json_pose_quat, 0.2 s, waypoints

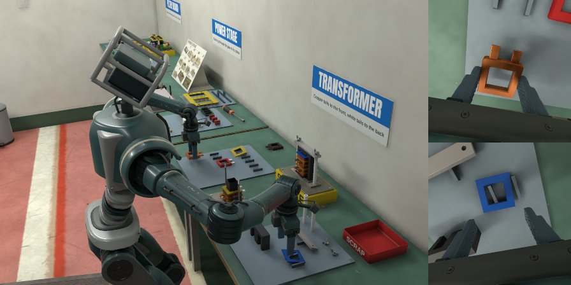R 420 -364 877, 0 0 -100, -16 -99 0, 76. L 355 404 851, 0 0 -100, -4 -100 0, 57. Base. Camera -149 -1358 1776, 29 85 -43, 94 -34 -4
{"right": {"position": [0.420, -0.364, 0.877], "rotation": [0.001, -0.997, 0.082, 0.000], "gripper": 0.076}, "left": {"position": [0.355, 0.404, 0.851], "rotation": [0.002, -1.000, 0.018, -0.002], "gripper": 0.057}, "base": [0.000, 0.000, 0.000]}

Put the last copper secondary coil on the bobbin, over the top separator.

{"left": {"position": [0.351, 0.367, 0.869], "rotation": [0.001, -0.987, 0.161, -0.002], "gripper": 0.046}}
